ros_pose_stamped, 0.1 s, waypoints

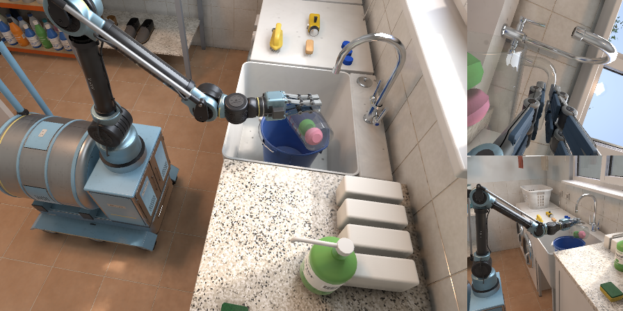R 1018 27 142, 97 24 3, -6 11 99, 9. Camera 875 -707 827, -9 57 -81, 99 17 0
pose: {position: {x: 1.0181, y: 0.0270, z: 0.1423}, orientation: {x: 0.394, y: 0.576, z: 0.536, w: 0.475}}
gripper: {position: 0.0086}

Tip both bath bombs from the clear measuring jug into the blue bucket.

pose: {position: {x: 1.0008, y: 0.0689, z: 0.1129}, orientation: {x: 0.308, y: 0.612, z: 0.484, w: 0.545}}
gripper: {position: 0.0000}
